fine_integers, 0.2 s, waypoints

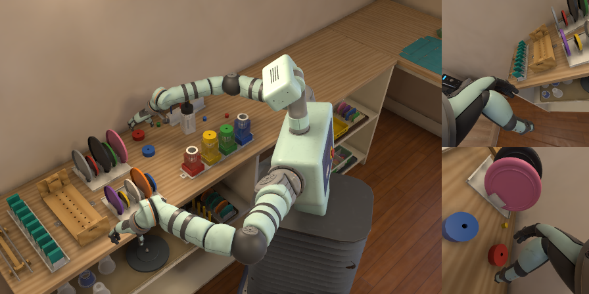R 737 -164 82, 17 -29 -94, 87 49 0, 71, tips 12 -2 105, 20 82 105, 6 81 106. L 485 465 201, 0 0 -100, -99 -14 0, 60, tips 13 -3 104, 20 -75 105, 6 -76 105. Base. Camera -23 1183 1361, 21 -70 -68, -96 -29 0
73654,-16378,8156,14249,24451,-2463,7091,1247,-242,10465,1980,8156,10505,551,8062,10557,48474,46490,20091,23670,-20644,5,6012,1288,-267,10437,2042,-7500,10540,559,-7578,10540,0,0,0

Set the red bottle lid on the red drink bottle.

76287,-17323,6295,14044,24086,-2696,7106,1252,-239,10387,1989,8174,10588,547,8080,10557,48460,46504,20084,23656,-20636,14,6031,1294,-237,10452,2039,-7521,10539,554,-7629,10538,6,11,1
